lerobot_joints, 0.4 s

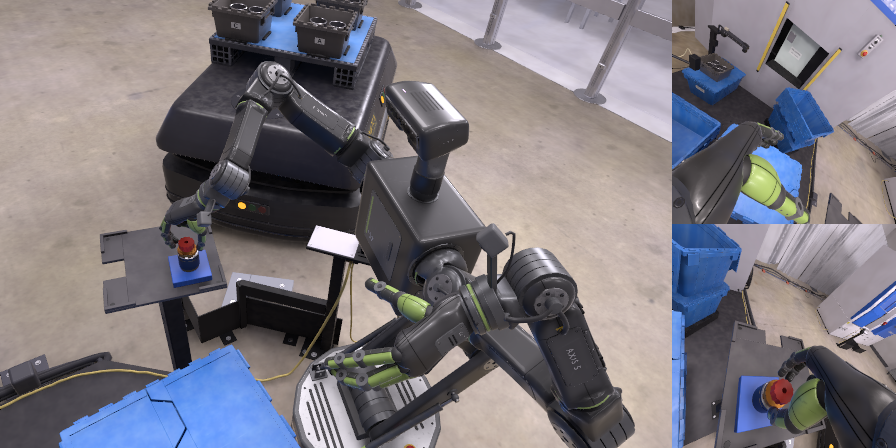R joints 127 28 -119 105 -99 78 -79, 518 -137 1022, 0 0 -100, 89 -46 0, 45, tips 15 17 124, 23 76 125, 6 76 125, -10 41 65, -21 39 59. L joints 36 102 27 105 109 -87 103, 337 379 1340, 57 -70 -43, -65 -70 28, 96, tips 15 12 123, 21 -106 124, 4 -106 125, -13 -107 122, -28 -104 102. Torso joints 367. Base. Camera 528 706 1840, -30 -68 -67, -94 32 10
{"right_j1.pos": 126.7, "right_j2.pos": 28.0, "right_j3.pos": -119.3, "right_j4.pos": 104.8, "right_j5.pos": -98.7, "right_j6.pos": 77.9, "right_j7.pos": -78.9, "right_grip.pos": 47, "right_thumb_x.pos": 14.9, "right_thumb_y.pos": 16.6, "right_thumb_z.pos": 124.5, "right_index_x.pos": 23.3, "right_index_y.pos": 76.2, "right_index_z.pos": 125.4, "right_middle_x.pos": 6.4, "right_middle_y.pos": 76.4, "right_middle_z.pos": 125.2, "right_ring_x.pos": -9.7, "right_ring_y.pos": 40.8, "right_ring_z.pos": 64.7, "right_little_x.pos": -21.3, "right_little_y.pos": 38.9, "right_little_z.pos": 59.1, "left_j1.pos": 36.0, "left_j2.pos": 102.5, "left_j3.pos": 26.8, "left_j4.pos": 105.3, "left_j5.pos": 109.4, "left_j6.pos": -87.4, "left_j7.pos": 103.4, "left_grip.pos": 100, "left_thumb_x.pos": 15.0, "left_thumb_y.pos": 12.0, "left_thumb_z.pos": 123.1, "left_index_x.pos": 21.1, "left_index_y.pos": -105.6, "left_index_z.pos": 124.2, "left_middle_x.pos": 4.0, "left_middle_y.pos": -106.2, "left_middle_z.pos": 125.3, "left_ring_x.pos": -12.6, "left_ring_y.pos": -106.9, "left_ring_z.pos": 121.5, "left_little_x.pos": -28.2, "left_little_y.pos": -104.4, "left_little_z.pos": 102.2, "t1.pos": 366.6, "forward.pos": 0.0, "left.pos": 0.0, "turn_left.pos": 0.0}

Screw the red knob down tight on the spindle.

{"right_j1.pos": 123.6, "right_j2.pos": 43.4, "right_j3.pos": -115.6, "right_j4.pos": 107.4, "right_j5.pos": -94.0, "right_j6.pos": 53.8, "right_j7.pos": -132.9, "right_grip.pos": 33, "right_thumb_x.pos": 15.0, "right_thumb_y.pos": 23.8, "right_thumb_z.pos": 124.5, "right_index_x.pos": 23.4, "right_index_y.pos": 68.7, "right_index_z.pos": 125.4, "right_middle_x.pos": 6.4, "right_middle_y.pos": 69.6, "right_middle_z.pos": 125.1, "right_ring_x.pos": -10.7, "right_ring_y.pos": 40.2, "right_ring_z.pos": 66.1, "right_little_x.pos": -21.3, "right_little_y.pos": 39.8, "right_little_z.pos": 59.7, "left_j1.pos": 35.9, "left_j2.pos": 102.7, "left_j3.pos": 26.8, "left_j4.pos": 104.9, "left_j5.pos": 109.5, "left_j6.pos": -87.3, "left_j7.pos": 103.1, "left_grip.pos": 100, "left_thumb_x.pos": 15.0, "left_thumb_y.pos": 11.9, "left_thumb_z.pos": 123.1, "left_index_x.pos": 21.1, "left_index_y.pos": -105.6, "left_index_z.pos": 124.2, "left_middle_x.pos": 4.0, "left_middle_y.pos": -106.2, "left_middle_z.pos": 125.3, "left_ring_x.pos": -12.6, "left_ring_y.pos": -106.9, "left_ring_z.pos": 121.5, "left_little_x.pos": -28.2, "left_little_y.pos": -104.4, "left_little_z.pos": 102.2, "t1.pos": 365.1, "forward.pos": 0.1, "left.pos": 0.0, "turn_left.pos": 0.0}
